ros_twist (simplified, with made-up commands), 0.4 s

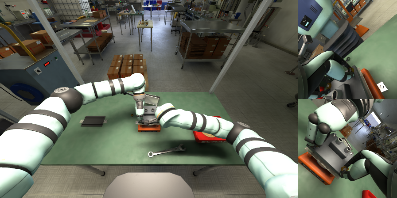R 419 -55 120, 0 0 -100, 100 -1 0, 5, tips 14 27 104, 13 51 105, 6 38 53. L 420 49 121, -1 -1 -100, 98 18 -1, 4, tips 12 -28 104, 13 -52 105, 6 -37 53. Base. Head 0 42. Camera 119 -1 599, 69 0 -73, 0 -100 0

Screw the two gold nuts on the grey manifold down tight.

right_twist: {linear: {x: -0.001, y: 0.000, z: -0.001}, angular: {x: 0.00, y: -0.01, z: -0.24}}
right_gripper: {position: 0.000}
right_thumb: {thumb_x: 0.000, thumb_y: 0.000, thumb_z: 0.000}
right_index: {index_x: 0.000, index_y: 0.000, index_z: 0.000}
right_middle: {middle_x: 0.000, middle_y: 0.000, middle_z: 0.000}
left_twist: {linear: {x: 0.000, y: -0.001, z: 0.000}, angular: {x: 0.00, y: 0.00, z: -0.27}}
left_gripper: {position: 0.000}
left_thumb: {thumb_x: 0.000, thumb_y: 0.000, thumb_z: 0.000}
left_index: {index_x: 0.000, index_y: 0.000, index_z: 0.000}
left_middle: {middle_x: 0.000, middle_y: 0.000, middle_z: 0.000}
cmd_vel: {linear: {x: 0.000, y: 0.000}, angular: {z: 0.000}}
head: {pan: 0.00, tilt: 0.00}
